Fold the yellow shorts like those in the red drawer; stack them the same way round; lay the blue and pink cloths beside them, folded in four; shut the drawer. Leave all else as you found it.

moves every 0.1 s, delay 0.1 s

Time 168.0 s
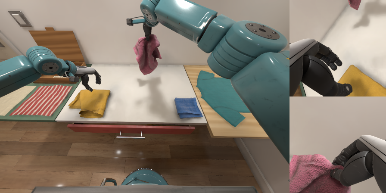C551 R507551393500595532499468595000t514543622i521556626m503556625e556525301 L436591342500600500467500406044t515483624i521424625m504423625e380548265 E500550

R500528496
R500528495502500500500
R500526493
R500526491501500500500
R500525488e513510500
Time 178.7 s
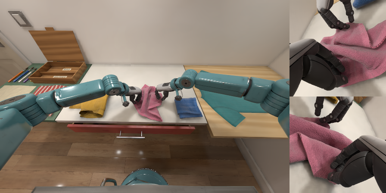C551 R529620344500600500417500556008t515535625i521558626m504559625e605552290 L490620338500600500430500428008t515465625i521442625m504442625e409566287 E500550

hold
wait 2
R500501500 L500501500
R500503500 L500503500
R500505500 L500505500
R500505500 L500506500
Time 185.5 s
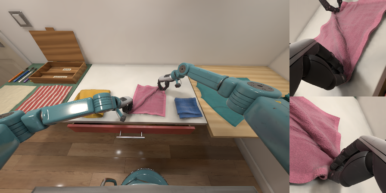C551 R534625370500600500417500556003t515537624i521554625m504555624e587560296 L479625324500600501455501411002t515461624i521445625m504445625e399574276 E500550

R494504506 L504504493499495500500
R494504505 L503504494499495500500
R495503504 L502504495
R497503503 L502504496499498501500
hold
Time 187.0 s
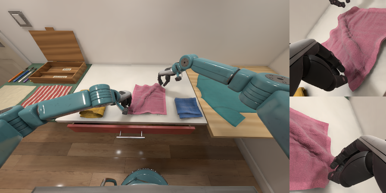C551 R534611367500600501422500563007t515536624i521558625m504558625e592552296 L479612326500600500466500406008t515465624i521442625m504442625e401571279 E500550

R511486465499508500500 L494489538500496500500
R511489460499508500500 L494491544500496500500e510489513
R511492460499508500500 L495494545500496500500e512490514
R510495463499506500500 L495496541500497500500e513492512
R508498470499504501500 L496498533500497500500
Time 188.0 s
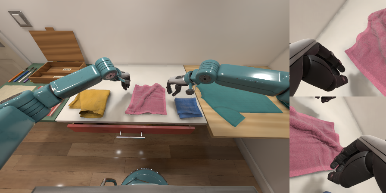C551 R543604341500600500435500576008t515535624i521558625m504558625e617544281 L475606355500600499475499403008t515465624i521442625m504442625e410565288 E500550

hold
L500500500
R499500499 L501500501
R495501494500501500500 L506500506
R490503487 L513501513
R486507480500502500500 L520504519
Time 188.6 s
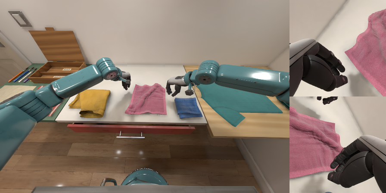C551 R541604340500600500436500577008t515535624i521558625m504558625e617544282 L477607357500600499475499403008t515465624i521442625m504442625e411565289 E500550

R483511476500503500500 L523507523
R483514476500504500500 L523510524501500500500
R485517478500503500500e495510503 L520512522
R487519482500503500500e495510503 L517514518
R490520485500503501500 L514516515
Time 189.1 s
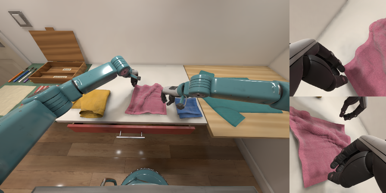C551 R533611328500600500440500580008t515535624i521558625m504558625e615548282 L487611368500600499475499403008t515465624i521442625m504442625e426565294 E500550

R493521489 L511518512
R495520492 L508520509
R497517496 L504517506
R499513498 L502513503
R500507499 L501507501
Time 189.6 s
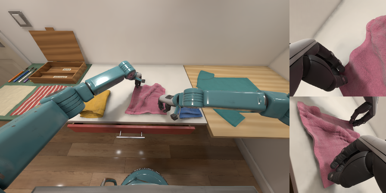C551 R530621324500600500442500581008t515535624i521558625m504558625e613555282 L492620373500600500475500403008t515465624i521442625m504442625e436567296 E500550

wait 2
R500500500
hold
R500501500 L500501500
R500503500 L500503500
R500504500 L500504500
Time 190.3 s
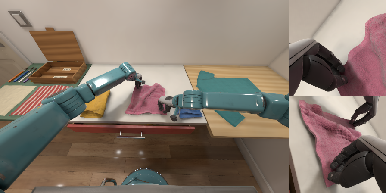C551 R530622324499600500442500581008t515535624i521558625m504558625e613556282 L492622373500600500475500403008t515465624i521442625m504442625e437568295 E500550

R500504500 L500504500
R500504500 L500504500
R500505500 L500504500
R500505500 L500504500
R500504500 L501504500
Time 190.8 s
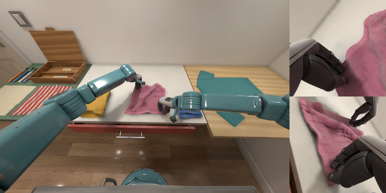C551 R530624324499600500442500581008t515535624i521558625m504558625e613558282 L492624373500600500475500403008t515465624i521442625m504442625e438569295 E500550

R500504500 L501504500
R500504500 L500505500
L500505500
Ri500501500
Rt501500500 Li501499501
Lm499499501
hold
Li500498500
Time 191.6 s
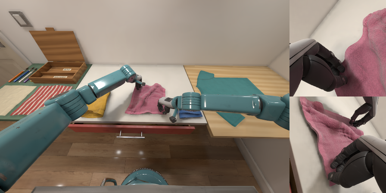C551 R530625324499600500442499581008t515535624i521558625m504558625e613558282 L492625374500600500475500403008t515465624i521443625m504442625e438569295 E500550

R501503499i500501501 L498504501t501500500m500499501
Rm500501501 L496504502t501500501
R502503499t501500501 L493503503i500497501
R503503498i500501500 L491503504
R504503498 L489503505
R505503498 L489503504
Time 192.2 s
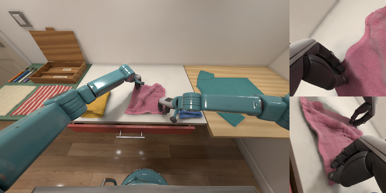C551 R531625324499600501442499581007t515537624i521559626m504559626e613558282 L490625375500600500475500403008t516464625i521441625m504442625e438569295 E500550

L490503504m500498501
R504503499t500498500 L492503503
R503503499t499497500 L493503503t499501500
L494503502
Ri500499500m499500500 Lt498501499i501500500
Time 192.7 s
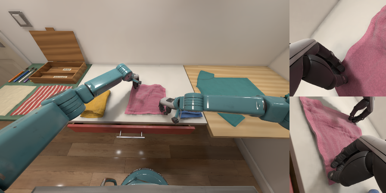C551 R532625323499600501442499581008t516536624i521559626m504559626e614558281 L486625376500600500475500403008t516464625i521441626m504442626e436569295 E500550

R501503499t499497501
hold
Lt499501500
hold
R501498500t500496500i500502500m501502500 L499502500t500501500
R501488500m501503500 L499500500i499500500m500498500
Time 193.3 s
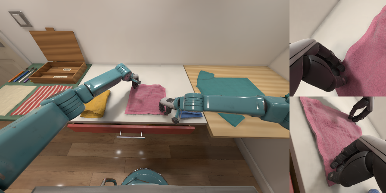C551 R532625323499600500442499581008t515535625i521558626m503558625e614558281 L486625377500600500475500403008t515465624i522441625m504442626e436569295 E500550

R500479504500501499500t500492500i500505500m501506500 L499498500t500502500i499499500m500497500
R500475508500502499500t500496500 L499495500t500503501
R499478515500505500500t500497500i500504500m500504500 L499493500t500502501i500498500m500497500
R498482525500507500500t500496500i500506500m500505500 L500492500i500499500m500499500
R496487536500509500500t500497500 L500493500i500499500
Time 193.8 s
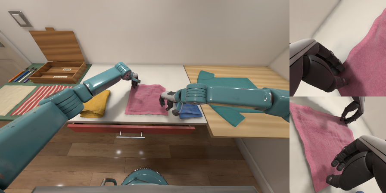C551 R532614327500600500446500584021t515528625i521564626m504565625e614553282 L485622376500600500475500403013t515467625i521440625m504438625e435568295 E500550

R495490543499509500500t500492500i500509500m500508500e480493518 L500494501m500501500
R495493545500509500500t500497500i500503500m500503500e477493519 L500495500t501501500i500499500m500499500
R496495545500509499500t500493500i500507500m500507500 L500495500i500499500m500499500
R497499543500509499500t500493500i500507500m500507500 L500495500500499500500t500505500i500495500m500496500
R498502541500509500500 L501496500500498500500t500506500i500494500m500495500
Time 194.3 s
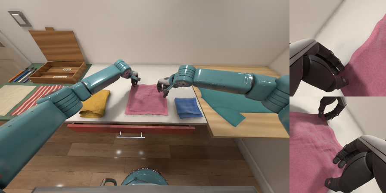C551 R530610349501600499460501592038t515521625i521574626m504574625e604550291 L485619376500600500475500403015t515468625i521439625m504438625e434567295 E500550

R498506539500508500500 L502497500499498500500t500504500i500496500m500497500
R498509538500508500500 L502497500499498500500t500507500i500493500m500493500
R499511535500507499500 L501497500499498500500t500503500i500497500m500497500
R499512531500506499500 L502498499499498500500t500508500i500492500m500492500
R499511525501505500500e476503507 L502499500500498500500t500502500i500498500m500498500
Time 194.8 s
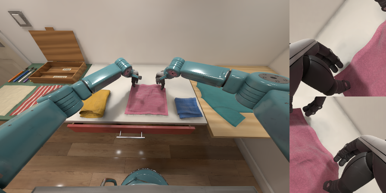C551 R529614369501600497473503596048t515516625i521578626m504578625e590552297 L486617376500600499479499402031t515476625i521430625m504430625e435566296 E500550

R500510519501504500500 L502500500t500507500i500493500m500493500
R500506512501503500500 L501500500500499501500t500506500i500495500
Lm500495500
R500501501 Li500498500
hold
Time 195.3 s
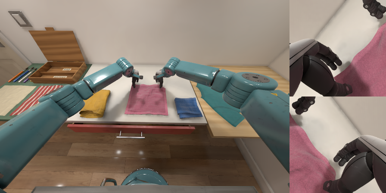C551 R529617376501600498478502598048t515516625i521578626m504578625e581554299 L487617376499600499481499402047t515484625i521422625m504422626e436566296 E500550

hold
R499503501t501499500 L499504500499500499500
R498507502 L498507501i500499500
R497509502 L498509502
R497508502499501500500t500499500i500501500m500501500 L498508503500499500500t500501500m500499500
R498508503 L498508502
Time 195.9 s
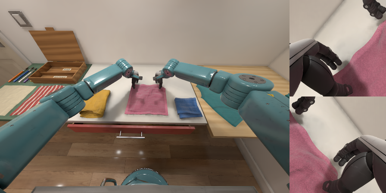C551 R528620376501600498478502598048t515515625i521578626m504578625e579555299 L486620377500600498481498402049t515485625i521421625m504421626e437566296 E500550

R497508503 L498508502
hold
L500502501
hold
L500500500499500500500
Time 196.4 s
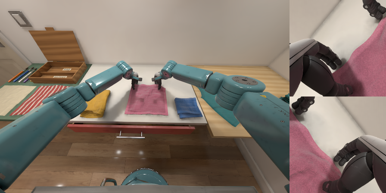C551 R527623377501600497479503598050t515515625i521579626m504579625e576557299 L485623378500600498482498402050t515485625i521421625m504421626e438567296 E500550

hold
hold
hold
R500502500 L500501500
R500504500 L500504500
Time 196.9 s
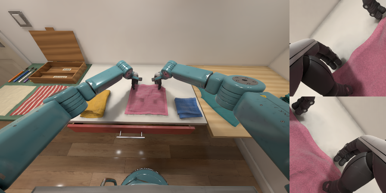C551 R527623377501600497479503598050t515515625i521579626m504579625e576557299 L486623377500600497482497402050t515485625i521421625m504421626e439567296 E500550

R500505500 L500506499
R500505500 L500506499
R500506500 L500506500
R500506500 L500506500
R500506500 L500507500
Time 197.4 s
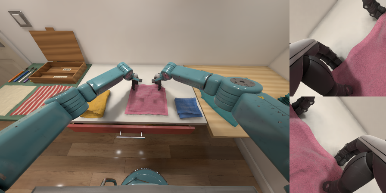C551 R527625378501600497479503598050t515514625i521579626m504579625e576558299 L486625378500600497482497402050t515486625i521421625m504421625e439568296 E500550

R500507499
Lt501500499i500499500
R500508500 L499508499
hold
hold
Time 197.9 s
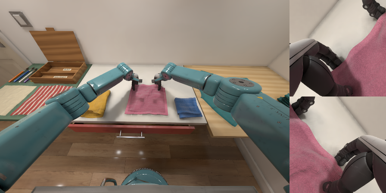C551 R527625378501600498479502598050t515514624i521579625m504579625e575559300 L486625378500600498482498402050t515486624i521421625m504421625e440568296 E500550

hold
R500507499t500502500i500499500m500499500 Lt501496500i500502500m500501500
R501507498500500500500t501509499i500494499m500497499 L499507499499500500500t501487499i500508499m500504499
R501506498t502519497i500488498m500494499 L499506498500500500500t502474496i500516498m500508499
R501506498500500500500t503532492i500480496m500490498 Lt504463489i499525494m501513497
Rt504539487i499477494m500486497 Lt504465488i499522494m501514497
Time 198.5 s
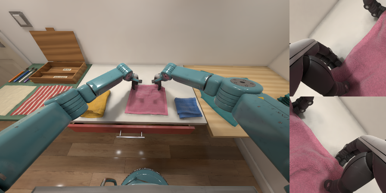C551 R527625377501600498479502598034t515523623i521570624m504575624e576559300 L486625377501600498482498402027t515471622i521433624m504427624e439569296 E500550

R501504499t503528490i499482495m500487497 L500504500t502481493m500511498
R501503498t501513496m500491499 L500503498t500494499i500507499m500506500
R501504498t501506499i500491498 L499504498t500499501i500505500m500501501
Rt500501501i500493499m500498501 L499505498500500500500t499502502i501504500m500500502
R501506498t500497502i501495500m500499501 Lt499504503i501502501
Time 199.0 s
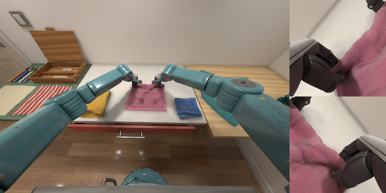C551 R527626377500600499479501598002t517544619i520561623m504562623e577559299 L485626377501600499482499402003t517457619i520440623m505439623e438569295 E500550

L500506497t499504502
Rt499496502i500497500m500500501 Lt499505503
R500507497t500502500i500494499m500498500 L500507497t500500501i500504499m500502500
R501507496t500503500m500497500 L499507497t500498500i500505499
Rt501512496i500488496m500494498 L499507497t501490497i499510497m500505499
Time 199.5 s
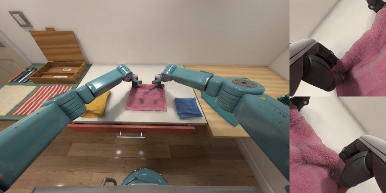C551 R527626377500600499479501598003t516542621i521559624m504561624e577559299 L485625377501600500482500402004t516459621i521441624m504440624e437570295 E500550

R501507497t502518492i499484494m500492497 L499507497t502484493i499515494m500507497
R501507497t503525487i498479491m500490496 L499507497t503475487i499521491m500510496
R501507497t503526486i498477490 L499506497t503474486i499522490m500510496
R502507497m501491496 L500506497t503474486i497522490
R503507497t505527485i501476489m501491496 L500507497t502473485i495523490m501508497
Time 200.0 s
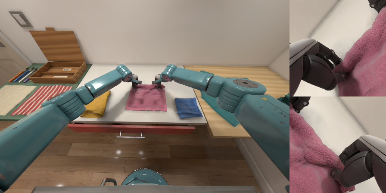C551 R527625376500600499479501598000t516543621i520559624m504557623e578559299 L485625376501600500482500402000t518457621i523442624m504445623e436570295 E500550

Rt503528485m501490496
R500506497i497476489 Lt502472484i495524489m501509496
Ri497476489 Lt502471484i495525489
Ri498475488 L500507498m500509496
Rt504528484m500489495 Li496525488
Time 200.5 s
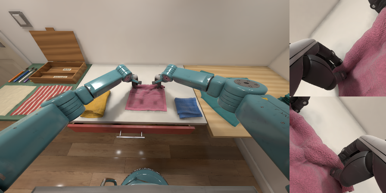C551 R527625375500600499479501598000t516544621i521558625m504556624e579559299 L485625376501600500482500402000t518457622i523442625m505446623e436570295 E500550

Ri498474488 L499507498t503470483i496526487m500510495
Lt503469483
Rt504529484
hold
R501506498 L499506498
R501503497500500500500m502489495 L499503497500500501500
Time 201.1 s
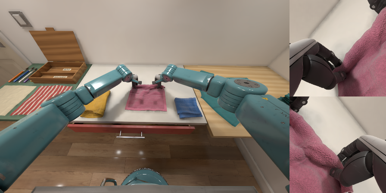C551 R527625376500600499479501598000t516543621i522558625m503555624e579559299 L485625376501600500482500402000t517457622i522442625m503447623e436570295 E500550

R501499496501500500500t504530484 L498499496
R500492494502500500500i497474487 L498493494502500500500i497527487
R500486492503500500500t504530483 L499487493503500500500
R500481490504500501500i497473487m499488494 L500482491504500499500
R500480488504500501500 L500481488504500499500m502510495
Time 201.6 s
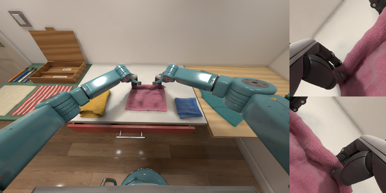C551 R527621372500600503479497598000t517544622i522558625m505556625e583558298 L485621373501600503482503402000t517457622i522442626m503447623e431571293 E500550

R499481485504500501500t504530483 L499482486505500499500
R499483483504501501500 L499484484505500499500
R499486482505501501500m502488494 L499486483504500499500
R499488481505500501500t505531482i498472486 L499488482504500500500
R499491479504500501500e515497494 L499490481504500500500
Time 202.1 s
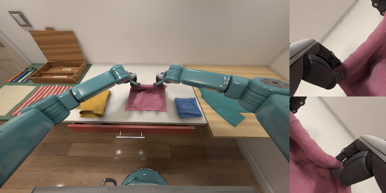C551 R527612365498599512480488597000t516544622i521558626m503555625e593555295 L485612365503599512482512402000t517457622i522443626m505446624e422572290 E500550

R499493478504500501500 L498493479504500499500
R499496478505500501500 L498496479505500499500e485504492
R499499478505500501500 L499499480505500499500
R499502478504500501500 L499503480504500500500
R499505479504500501500 L499505480504500499500
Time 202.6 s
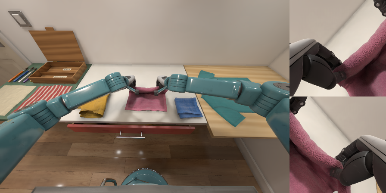C551 R527609353496598521481479596000t516544622i521558626m503555625e600556291 L484610355504598520482521404000t517457622i522442626m505446624e414574286 E500550

R499508480504500501500 L499507481505500499500
R499510481505500501500 L498510482505500499500
R499513482505500501500e504510493 L499513483504500500500
R499516484505500500500 L499515485504500500500
R500516487504500500500 L499515488504500499500
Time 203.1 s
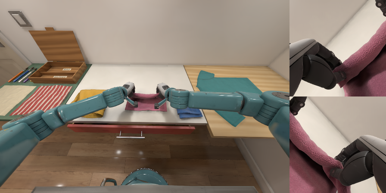C551 R526614344494596529481470594000t516544622i521558626m503555625e604562288 L484614346505596528483529406000t517457622i522442626m505446624e410579280 E500550

R500516489503500501500 L499515490504500499500
R500514492503500501500 L499513492504500499500
R500512494503500500500 L499512494503500500500e498506494
R500510496503500500500 L500510496502500500500e499504497
R500508497 L500507498e500503497
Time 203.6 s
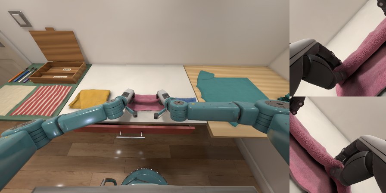C551 R526621339494594535481465592000t516544622i521558626m503555625e604568284 L483621341506594535483535408000t517457622i522442626m505446624e408584274 E500550

L500504499501500500500e500502498
hold
L500501500
hold
hold
Rt504526487i498476489m501491495 L500500499499500500500t502474486i498523489m500508496
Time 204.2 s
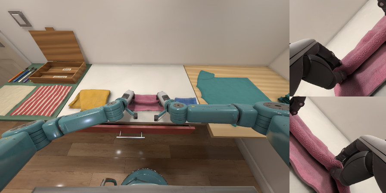C551 R526622339493593536481464591000t516544622i521558626m503555625e604569284 L483622341506593536483536408000t517457622i522442626m505446624e408585273 E500550

R500499499498500500500t501506496i499492495m501502498 L500499499498500500500t500493496i499508496m500497499
R500498498497500500500t500485502i500508499m501513500 L500498498497500500500t499514502i500492499m500486501
R500498497497500500500t499479503i500513500m501515501 L500498497497500500500t498521503i501487500m500483502
R500499497497500499500t499476503i500515501m500514501 L500498497497500501500t498523502i500486500m500484501
R500499496497500499500t499488501i500508500m500506500 L500499496497500501500t499513501i500492500m500493500
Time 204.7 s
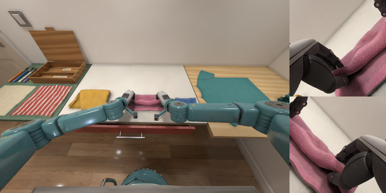C551 R526622338493595532481467593024t515529624i521567625m504568625e604569284 L483622340506595532483532407024t515471624i521433625m504432625e408584274 E500550

R499499495497500500500t500496500i500502500 L500499496497500500500t500504500i500498500m500498500
R500499495497500500500t500501500m500499500 L500500495497500500500t500499500m500501500
R500500495497500499500 L500499494497500500500
R500500494497500499500 L500500493496500501500
R500500493496500499500 L500500494497500501500
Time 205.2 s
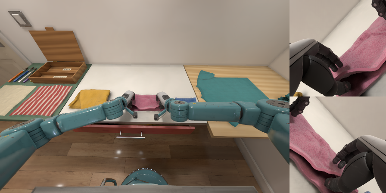C551 R526621335495596527481472594035t515522624i521572625m504571625e605568284 L483621337505596527483527405035t515478624i521428625m504428625e408584274 E500550

R500499493496500500500 L501499494497500500500
R500499493497500500500 L500499493497500500500
R500499493497500499500e501495502 L500498493497500500500
R500499495 L500499495497500500500
hold
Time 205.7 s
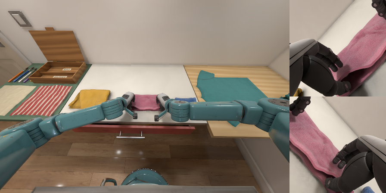C551 R526621331496598521480478596034t515522624i521572625m504571625e605566285 L483621333504598521483522404034t515478624i521428625m504428625e407583275 E500550

hold
hold
R500494495497498500500t500499500m500501500 L500494495497500501500t500501500
R500487491494497499500t500498500i500502500m500502500 L499486491494500502500t500502500i500499500m500499500
R502481493492493498500 L495476492492501503500
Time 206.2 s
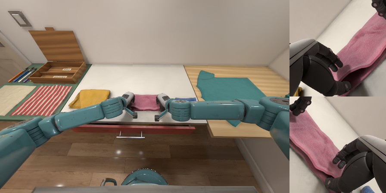C551 R526619329496598518479481596035t515522624i521572625m504572625e605565285 L483619332504598518483518403035t515478624i521428625m504428625e407583275 E500550

R504480497492490497500t500498500i500502500m500502500 L490471496491502503500t500502500i500498500m500498500e493478512
R508480502493486498500t500497500i500502500m500503500 L483468501491504502500
R512483504494485498500 L477469503491505502500i500498500m500498500
R515485506495484498500t500497500i500503500m500503500 L473475503493504501500
R516486507495484498500 L472481503496503501500
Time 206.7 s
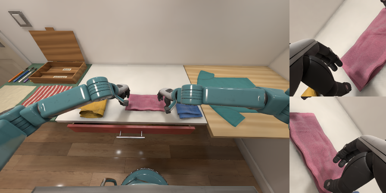C551 R530610329498600505458494591042t515518624i521575626m504576625e611555285 L475605330500600503476503403039t515480624i521426625m504426625e403572279 E500550

R515487508496484498500t500497500i500503500m500503500 L471485504498502501500
R513488507497484499500m500502500e509481495 L470486505500502500500
R511490507498484499500 L468488506500502500500
R510490508499484500500 L467489507500502500500
R510490508500483500500 L465490509500502500500
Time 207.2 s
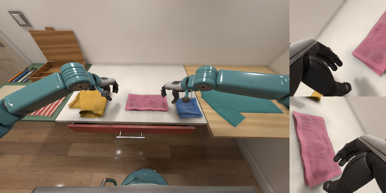C551 R537604332500600500434500575048t514516624i521578626m504579625e617545281 L459597332500600500472500404040t515480624i521425625m504425625e391565273 E500550

R509491508500483500500 L464492509500502500500
R508491508500483500500 L462494509500502500500
R508493509500484500500 L461495510500502500500
R507494508500485500500 L464496510500502500500
R505496506500487500500 L469497509
